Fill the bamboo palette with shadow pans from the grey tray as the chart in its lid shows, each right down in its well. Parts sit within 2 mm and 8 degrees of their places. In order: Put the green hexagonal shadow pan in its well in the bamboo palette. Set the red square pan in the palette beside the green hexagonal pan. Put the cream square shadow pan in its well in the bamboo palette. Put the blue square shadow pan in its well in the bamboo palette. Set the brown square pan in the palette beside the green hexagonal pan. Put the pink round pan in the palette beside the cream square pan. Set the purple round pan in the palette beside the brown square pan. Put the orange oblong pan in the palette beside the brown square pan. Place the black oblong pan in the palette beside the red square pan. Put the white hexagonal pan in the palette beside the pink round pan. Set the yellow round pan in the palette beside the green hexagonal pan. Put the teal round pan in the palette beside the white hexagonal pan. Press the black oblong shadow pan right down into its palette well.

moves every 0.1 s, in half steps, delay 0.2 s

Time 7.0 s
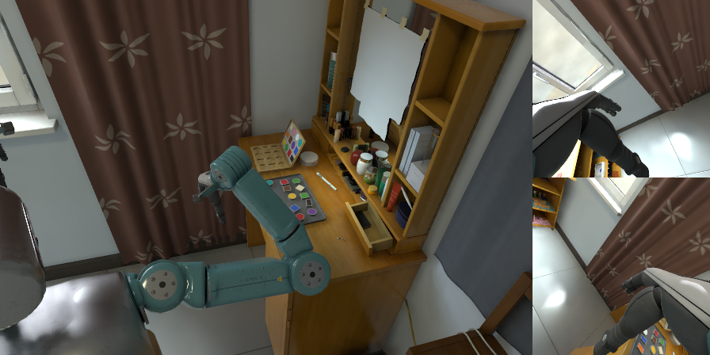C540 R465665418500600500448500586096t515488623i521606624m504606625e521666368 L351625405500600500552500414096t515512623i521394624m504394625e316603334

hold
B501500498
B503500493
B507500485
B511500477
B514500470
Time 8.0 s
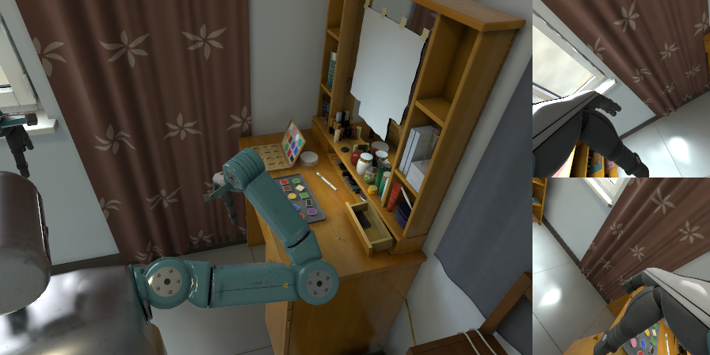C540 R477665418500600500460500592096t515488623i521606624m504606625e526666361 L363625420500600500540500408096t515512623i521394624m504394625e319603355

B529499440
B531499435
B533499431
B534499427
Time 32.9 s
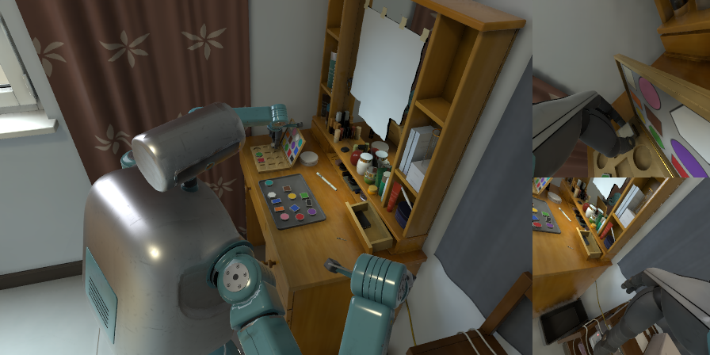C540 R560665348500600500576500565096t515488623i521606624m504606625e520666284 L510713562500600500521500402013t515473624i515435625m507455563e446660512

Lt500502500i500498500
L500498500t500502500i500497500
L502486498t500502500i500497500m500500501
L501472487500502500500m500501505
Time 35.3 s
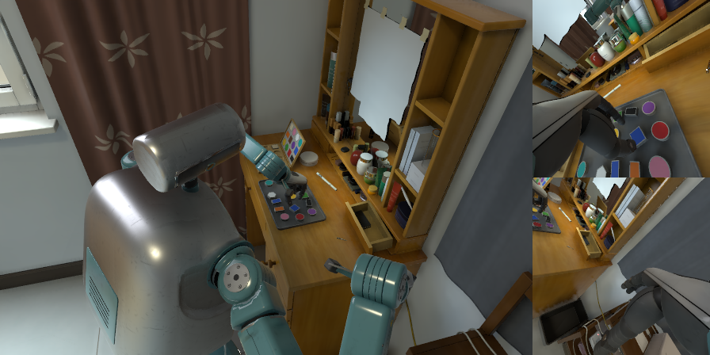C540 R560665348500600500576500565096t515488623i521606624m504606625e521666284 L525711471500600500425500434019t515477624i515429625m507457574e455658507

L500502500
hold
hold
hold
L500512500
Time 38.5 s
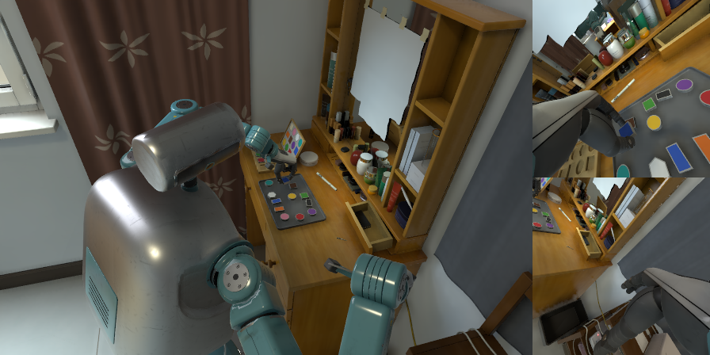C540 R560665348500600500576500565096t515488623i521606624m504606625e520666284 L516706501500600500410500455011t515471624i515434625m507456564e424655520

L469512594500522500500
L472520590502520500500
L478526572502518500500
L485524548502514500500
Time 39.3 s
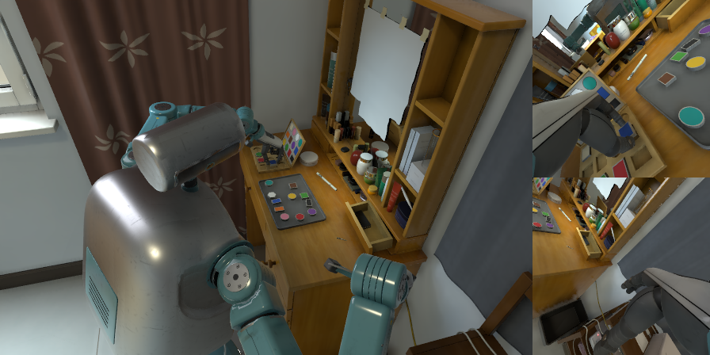C540 R560665348500600500576500565096t515488623i521606624m504606625e520666284 L507712530500600500402500478012t515471624i515434625m507455563e411659520

L500506498498502500500t500495499i501505499
L500510498t500499500i500501500
L500508498500502500500t500501500i500499500
Lt500502500i500498500
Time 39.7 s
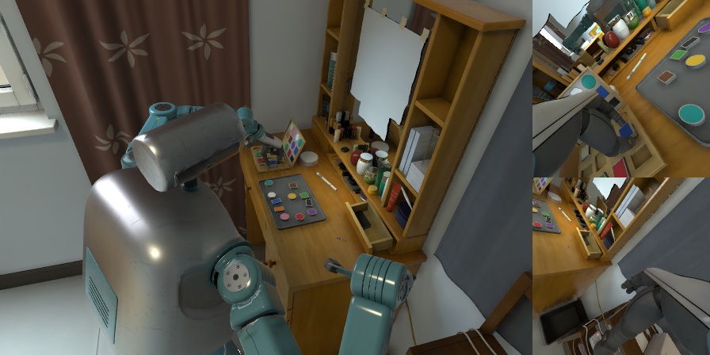C540 R560665348500600500576500565096t515488623i521606624m504606625e520666284 L507713530500600499402500479013t515472624i515434625m507455563e411659520

Lt500502500i500498500
L500496500t500503500i500497500
L502484498t500503500m500500501
L504470489m500501505e504482501
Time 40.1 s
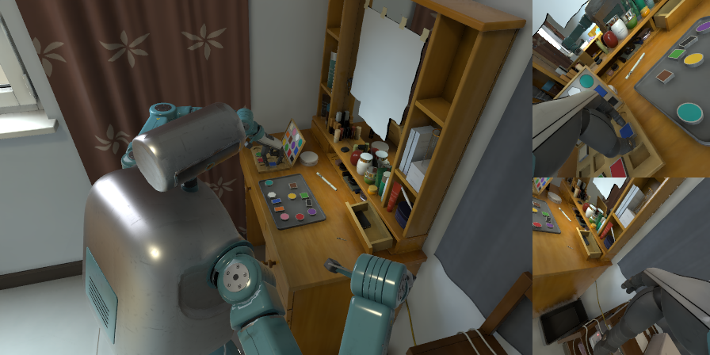C540 R560665348500600500576500565096t515488623i521606624m504606625e520666284 L507714530500600500402500479016t515474624i515431626m507455563e411659520

L516464460500502500500m500502507e515478501
L528468429500504500500t500501500m499501507
L537482404m499500506
L540496398500504500500m500500502
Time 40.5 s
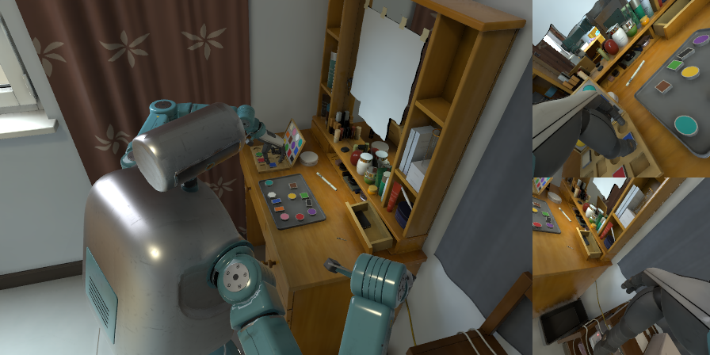C540 R560665348500600500576500565096t515488623i521606624m504606625e520666284 L510707522500600500402500481018t515477624i515429626m507457570e413656520

L538512400m500500502
L534522409500504500500m500499502e554504493
L525526432
L516524458
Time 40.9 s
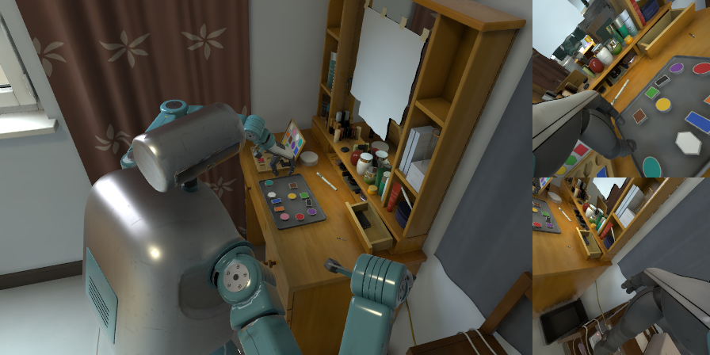C540 R560665348500600500576500565096t515488623i521606624m504606625e520666284 L518709501500600500401500483019t515477624i515429626m506457573e424656519

L507516482498502500500
L503506495
L500500500500500500500
hold
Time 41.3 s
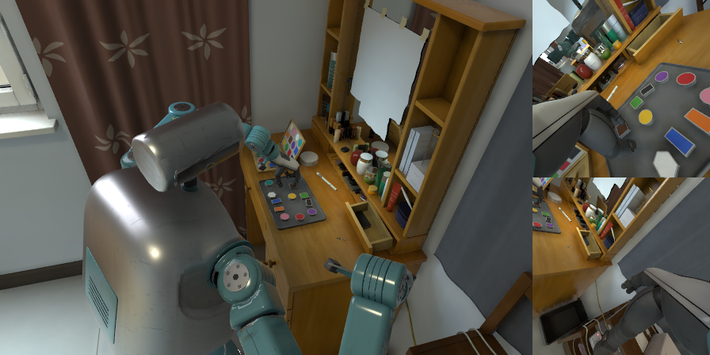C540 R560665348500600500576500565096t515488623i521606624m504606625e520666284 L520712495500600500401500484019t515477624i515429626m506456574e428658519

hold
L502492502
L507486505
L519492514
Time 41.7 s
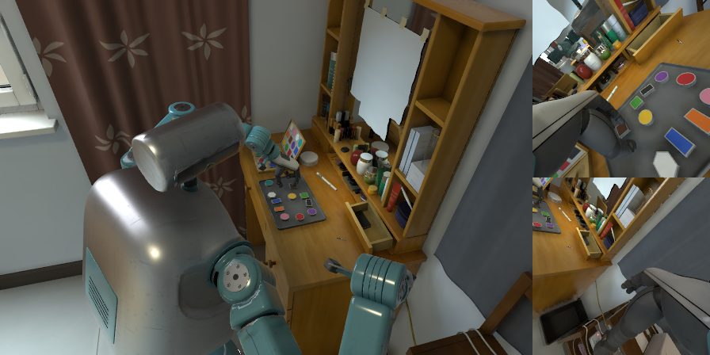C540 R560665348500600500576500565096t515488623i521606624m504606625e520666284 L520711496500600500401500484019t515477624i515429626m506456574e428658519

L529502523
L527508521500498500500
L519510512
L509506506
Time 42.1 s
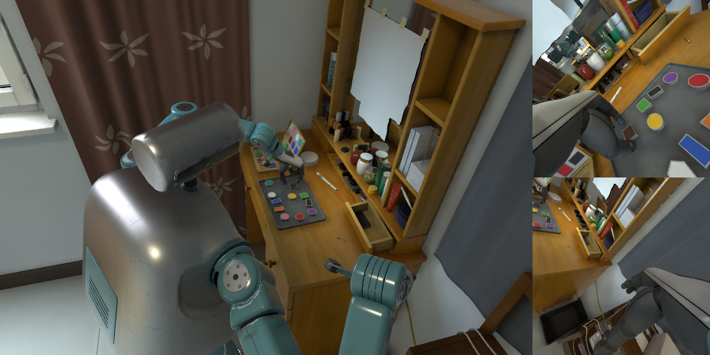C540 R560665348500600500576500565096t515488623i521606624m504606625e520666284 L525711499500600500401500484019t515477624i515429626m506456574e431658518

hold
L500500500
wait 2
L500512500500498500500
L498524500
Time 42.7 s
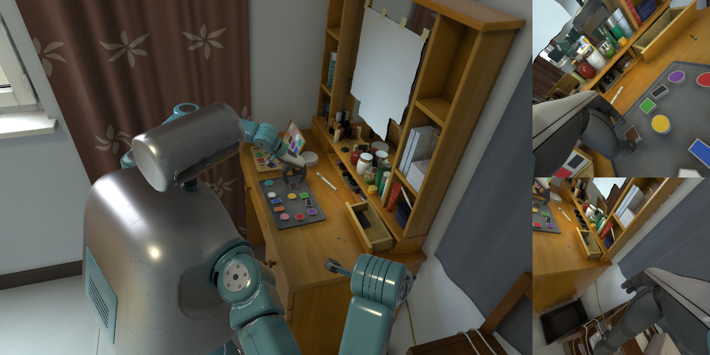C540 R560665348500600500576500565096t515488623i521606624m504606625e520666284 L526712500500600500401500483019t515477624i515429626m506456574e432658518

L498526500500498500500
L500518500
hold
L500502500
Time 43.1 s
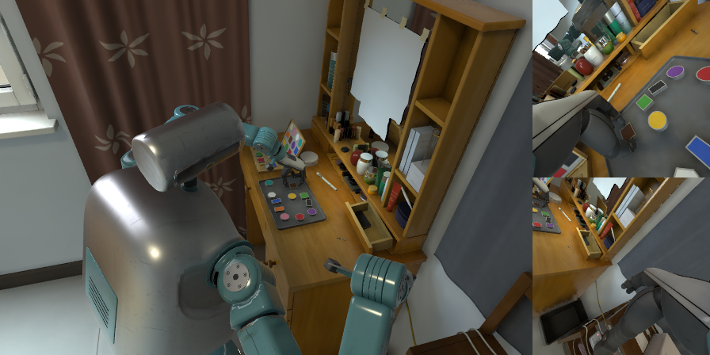C540 R560665348500600500576500565096t515488623i521606624m504606625e520666284 L526716500500600500402500482019t515477624i515429626m506456574e432661518

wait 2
Lt500495500i500506500
hold
Lt500495500i500506500
Lt500496500i500506500
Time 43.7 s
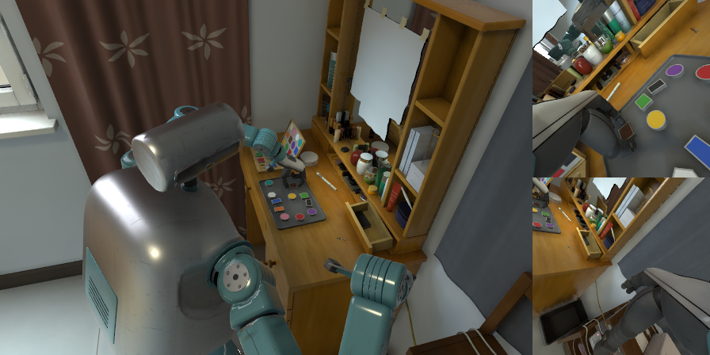C540 R560665348500600500576500565096t515488623i521606624m504606625e520666284 L526717500500600500402500482016t515475624i515431626m506456574e432661518

Lt500497499i500505499
Lt501493498i501508497m500500498
L500502500t501490497i502511496m500500497
Lm500500497
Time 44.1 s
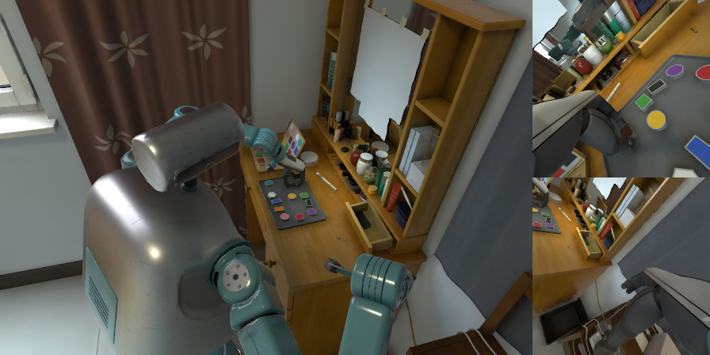C540 R560665348500600500576500565096t515488623i521606624m504606625e520666284 L526716500500600500402500482013t515473624i515435626m506456574e432661518

L500494500t501489498m500500497
L500480500m500500497
L493464514m500500497
L481454539e473472508
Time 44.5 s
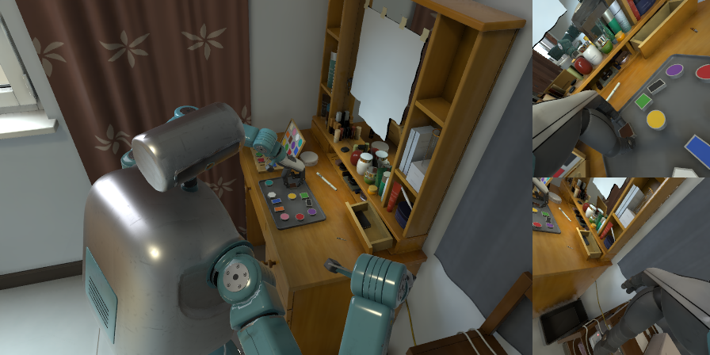C540 R560665348500600500576500565096t515488623i521606624m504606625e520666284 L526716500500600500402500482012t515473624i516436625m506456570e432660518

L469458568500498500500t501489497m500500497e457472511
L459472586500496500500
L454486595
L453492600500498500500m500500497
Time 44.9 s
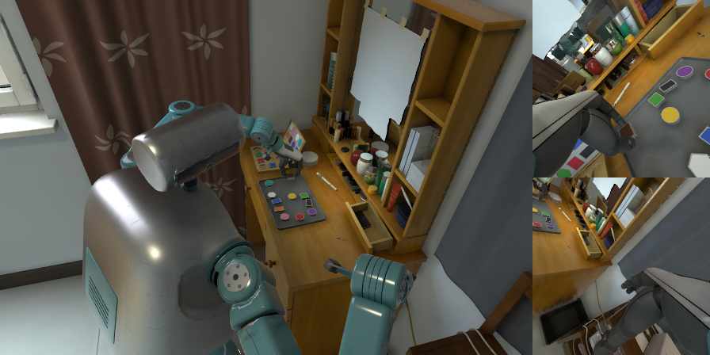C540 R560665348500600500576500565096t515488623i521606624m504606625e520666284 L521707510500600500402500481012t515472624i516435625m506456567e424656520

L453500600500498500500
L453506600500496500500
L454514595m500499498e476504501
L458520591e482504500
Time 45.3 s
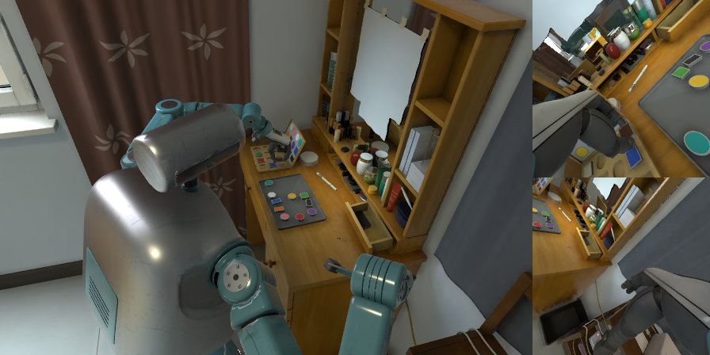C540 R560665348500600500576500565096t515488623i521606624m504606625e520666284 L511706531500600500402500479012t515472624i515435625m506456564e414657520

L466524572500498500500
L475528548
L489520525502498500500
L496508511
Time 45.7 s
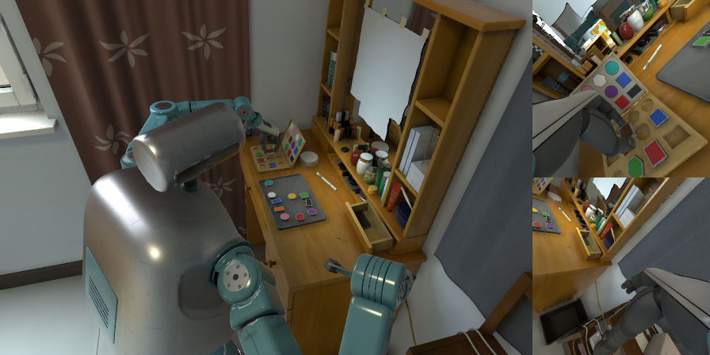C540 R560665348500600500576500565096t515488623i521606624m504606625e520666284 L503711548500600499403500478012t515472624i515435625m506455562e412659520

hold
L500500500
hold
hold
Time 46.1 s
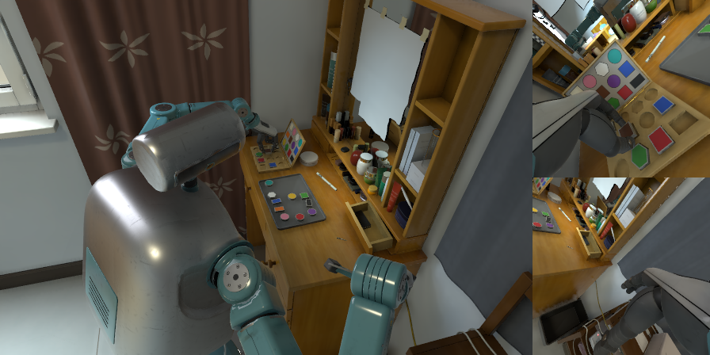C540 R560665348500600500576500565096t515488623i521606624m504606625e520666284 L502713550500600500403500477012t515472624i515435625m506455562e411659520

hold
L502504500t500495499i500505499
L502508500t499500500i500501500
L502508500t500501500i500499500
Lt500501500i500498500
Lt500502500i500498500
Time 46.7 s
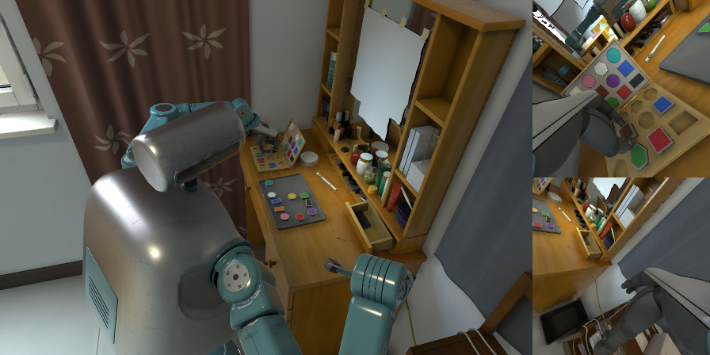C540 R560665348500600500576500565096t515488623i521606624m504606625e520666284 L502714550500600500403500477014t515473624i515434625m506455562e412660520

L500498498t500503500i500498500
L499486496t500507500i500496500m500501504
L500474490t500508500m500502507
L506468460i500497500m500501508
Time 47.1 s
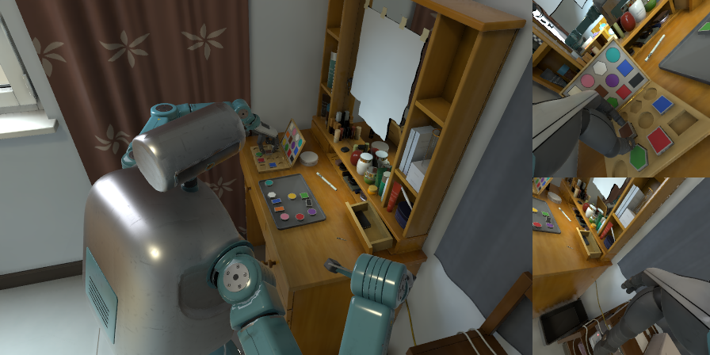C540 R560665348500600500576500565096t515488623i521606624m504606625e520666284 L503713550500600500403500477016t515474624i515431625m506455562e412659520

L513470426t500501500m500500507
L515478405m500500505
L516488399m500500502e498486500
L517496394t500499500m500500502
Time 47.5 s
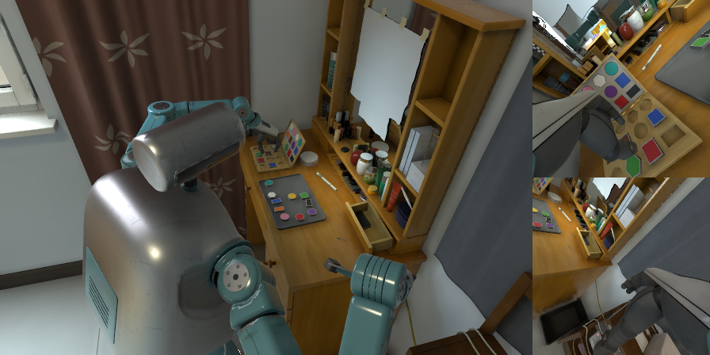C540 R560665348500600500576500565096t515488623i521606624m504606625e520666284 L504707539500600501403501477023t515480624i515428625m506457572e409657520

L518498392498502500500
L516500392
L517500394
L517500394e541494500
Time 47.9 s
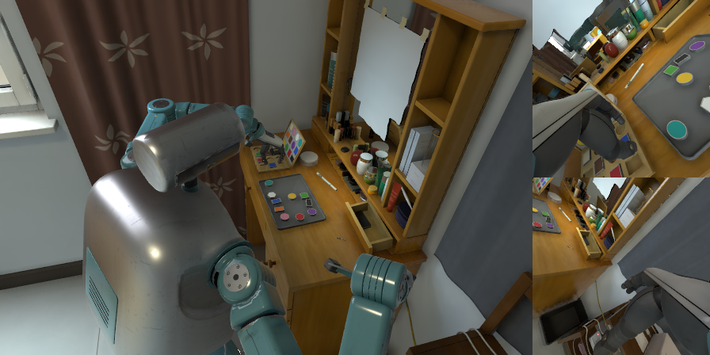C540 R560665348500600500576500565096t515488623i521606624m504606625e520666284 L508706517500600500403500478022t515479624i515428625m507457574e412656520

L517500394
L517500394
L517502394
L516506392
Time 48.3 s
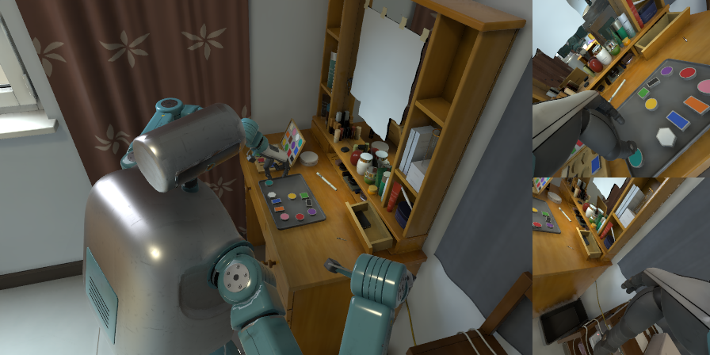C540 R560665348500600500576500565096t515488623i521606624m504606625e521666284 L511706494500600500403500478022t515479624i515428625m507457574e422655520

L517508394e579502479
L516514401e579504475
L514520409e574510472
L511524434
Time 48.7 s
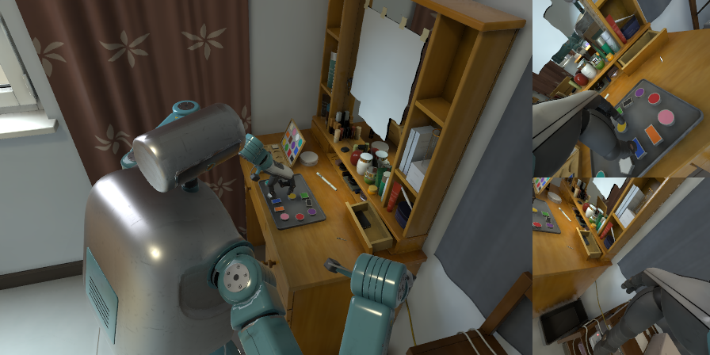C540 R560665348500600500576500565096t515488623i521606624m504606625e520666284 L514707472500600500403500478022t515479624i515428625m507457574e438656516

L506520460500502500500
L503512483
L501506494
hold
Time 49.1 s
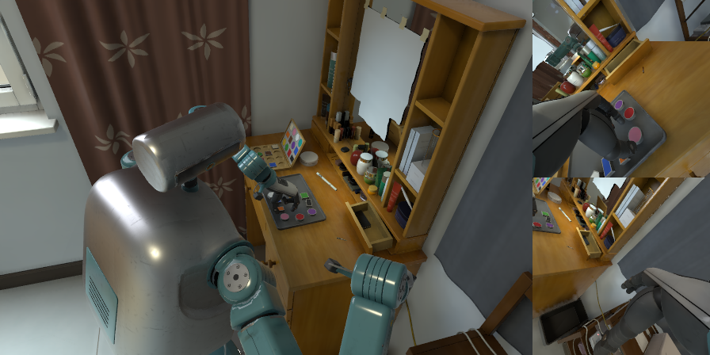C540 R560665348500600500576500565096t515488623i521606624m504606625e520666284 L516712460500600500402500478022t515479624i515428625m507457574e447659512

hold
hold
L500510502
L503522504
L502524502
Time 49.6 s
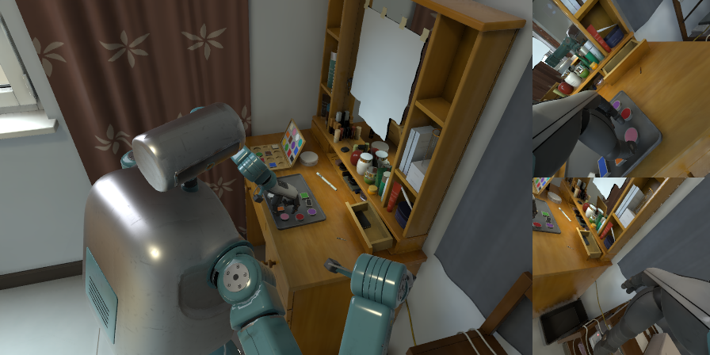C540 R560665348500600500576500565096t515488623i521606624m504606625e520666284 L516712459500600500402500479022t515479624i515428625m507457574e447659512

L500518502
hold
hold
L500500500
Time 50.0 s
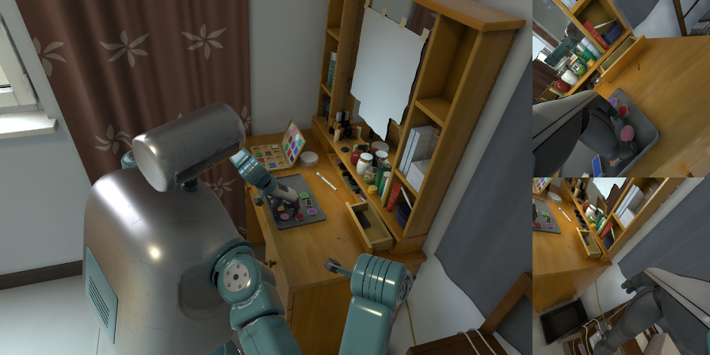C540 R560665348500600500576500565096t515488623i521606624m504606625e520666284 L517717460500600500402500479022t515479624i515428625m507457574e446662512

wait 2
Lt500495500i500505500
hold
Li500505500
Lt500496500i500506500
Lt500496500i500506500
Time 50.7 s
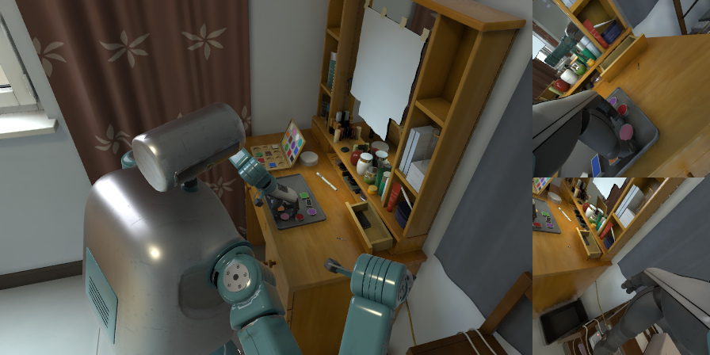C540 R560665348500600500576500565096t515488623i521606624m504606625e520666284 L517717460500600500402500479016t515475624i515431626m507457574e446662512

Lt500497499i500504499
Lt501493498i501507497m500500498
Lt501490498i502510497m500500497
L500494500t501490498m500500497
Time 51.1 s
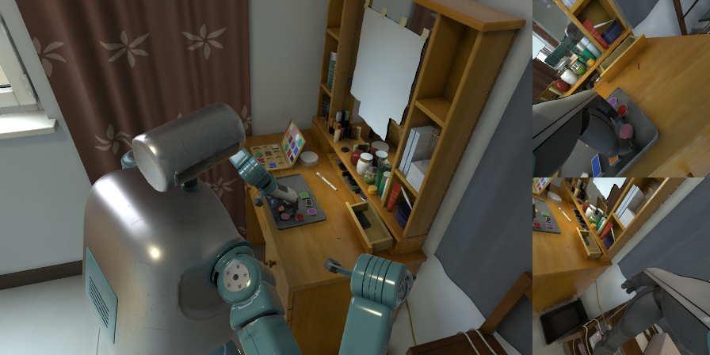C540 R560665348500600500576500565096t515488623i521606624m504606625e520666284 L517716460500600500402500479015t515475624i515433626m507457574e446662512

L500480500m500500497
L500466518500492500500t501490498m500500497
L498456547500482500500m500500497
L496458578500472500500e461470518
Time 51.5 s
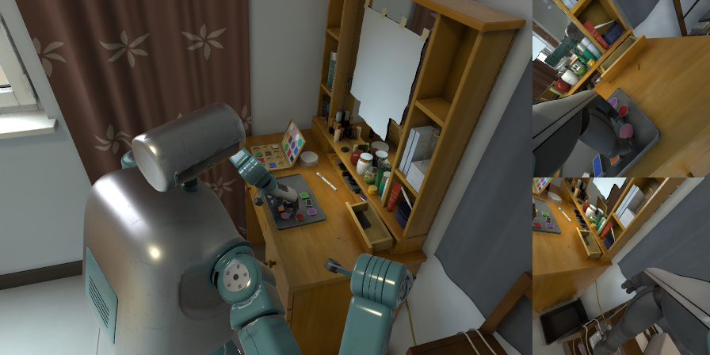C540 R560665348500600500576500565096t515488623i521606624m504606625e520666284 L517714460500600500402500478014t515474624i516434625m507456570e446660513

L494470599500466500500m500500497e453476520
L494484608500466500500e451486518
L494494609500466500500m500500497e452496516
L495498611500464500500e459498511
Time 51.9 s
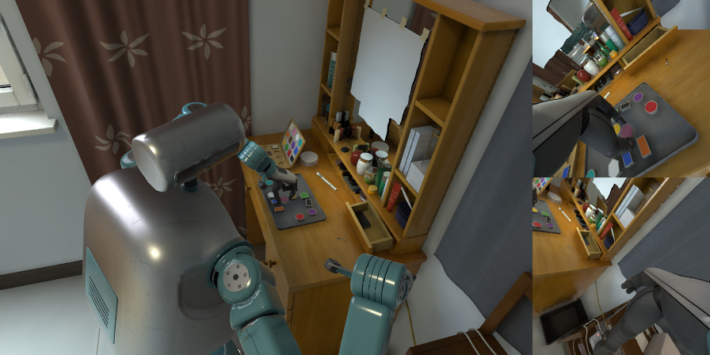C540 R560665348500600500576500565096t515488623i521606624m504606625e520666284 L516707477500600500409500458014t515474624i516434625m507456567e436655517

L493500612500464500500m500499498e467500507
L493500612500466500500e471500506
L495500611500466500500e478500504
L495500611502464500500e486500503
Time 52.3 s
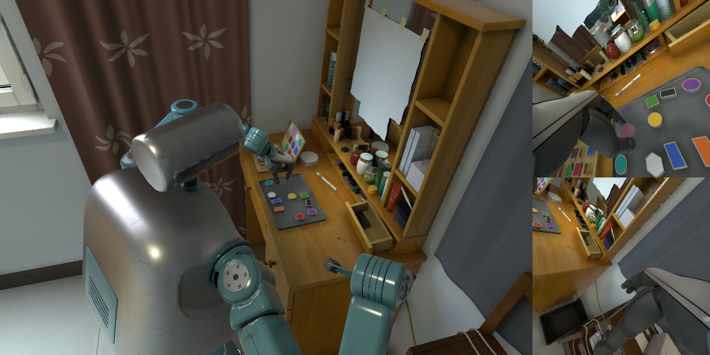C540 R560665348500600500576500565096t515488623i521606624m504606625e520666284 L514706501500600499423500436014t515474624i516434625m507456564e428655519

L494502609502464500500e492500502
L492504610502466500500
L492506610500466500500
L494512608500466500500
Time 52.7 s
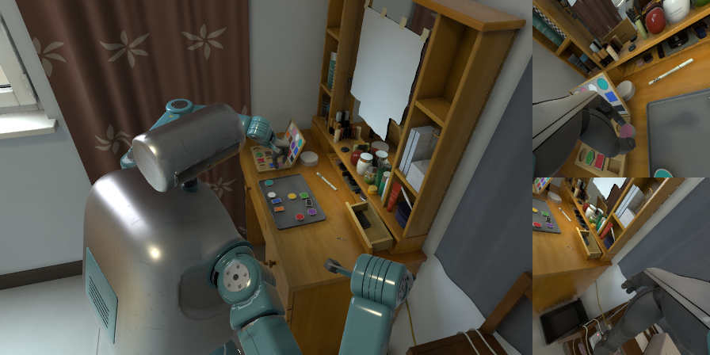C540 R560665348500600500576500565096t515488623i521606624m504606625e520666284 L513706525500600499442500419014t515474624i516434625m507455564e426655519

L495518601502466500500
L497524582502472502500
L499524555502480500500
L500520529502488500500
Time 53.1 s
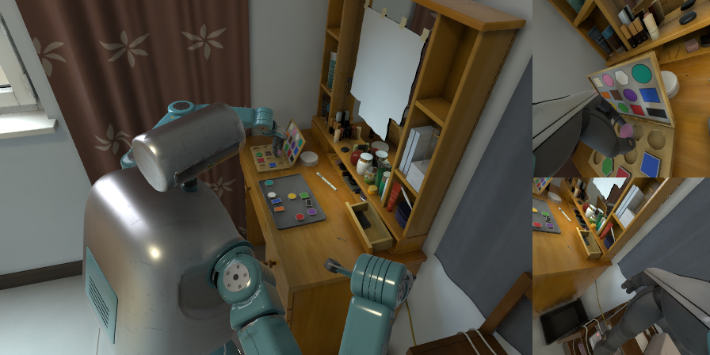C540 R560665348500600500576500565096t515488623i521606624m504606625e520666284 L512709547500600499463499407014t515474624i516434625m507455564e430658518

hold
hold
hold
L500500500
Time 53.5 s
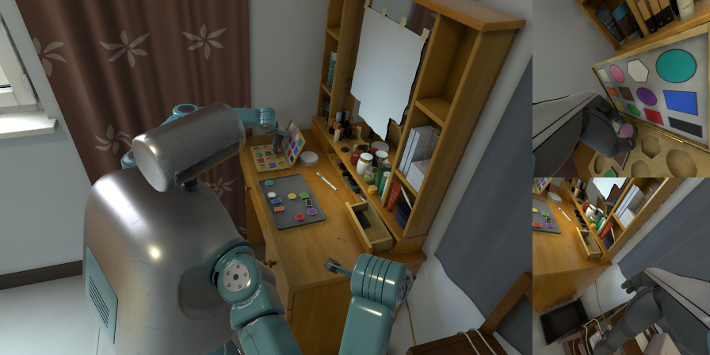C540 R560665348500600500576500565096t515488623i521606624m504606625e520666284 L512712552500600500470500405014t515474624i516434625m507455564e431659518

Lt501493498i501507498m500500499
L500504500t500497499i500503499
L500510500t500501500i500499500m500500501
Lt500501500i500499500m500500501
Lt500502500i500498500
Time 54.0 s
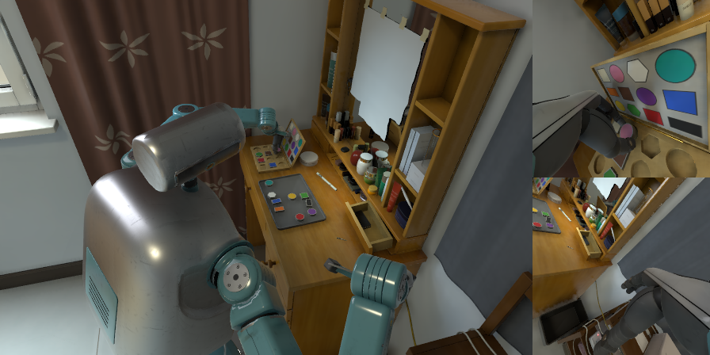C540 R560665348500600500576500565096t515488623i521606624m504606625e520666284 L512713552500600500470500405015t515474624i515433625m507455563e431659518

Lt500502500i500498500
L500498500t500504500i500497500
L502486498t500503500i500497500m500501503e500486500
L502472489500502500500m500501506
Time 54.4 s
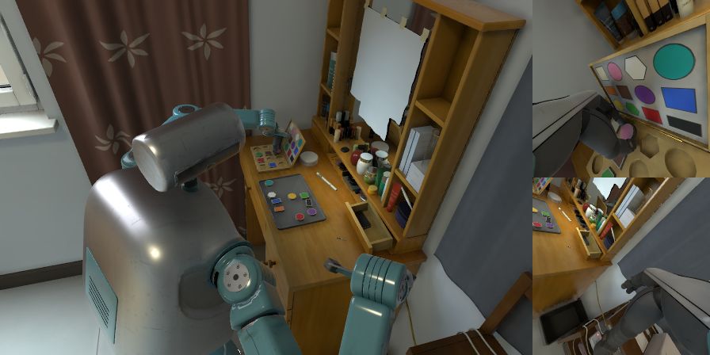C540 R560665348500600500576500565096t515488623i521606624m504606625e520666284 L512714552500600500470500405019t515477624i515431625m507455564e431660518

L506466460500506500500m500500506
L512470428500512500500i500499500m500500506
L515478405500516500500m500500504
L517488396500518500500m500500503
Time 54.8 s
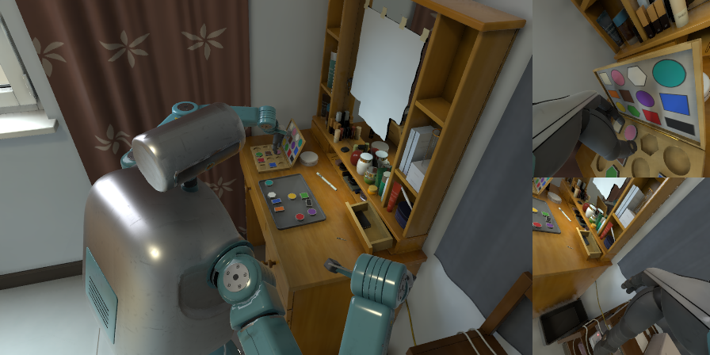C540 R560665348500600500576500565096t515488623i521606624m504606625e520666284 L513708547500600500467500406022t515479624i515428625m507456570e431656518

L519496394498518500500e516492497
L521500394498518500500e525492493
L525500393498516500500e536496488
L527500394500516500500e542500487
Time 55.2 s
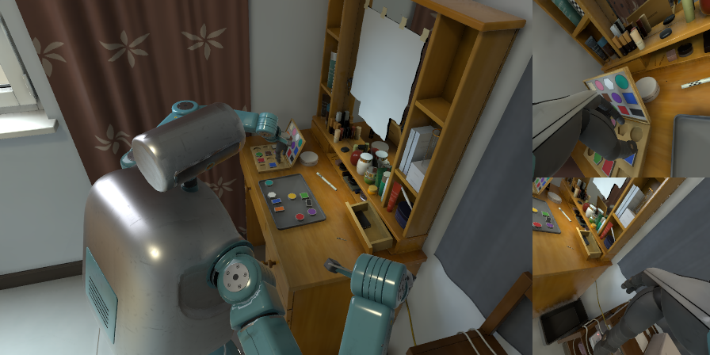C540 R560665348500600500576500565096t515488623i521606624m504606625e520666284 L516706525500600500455500411022t515479624i515428625m507456574e433655517

L532502397500518500500e553500481
L538500400498518500500e555500478
L542498399498518500500e563500470
L547502402500518500500e570502463
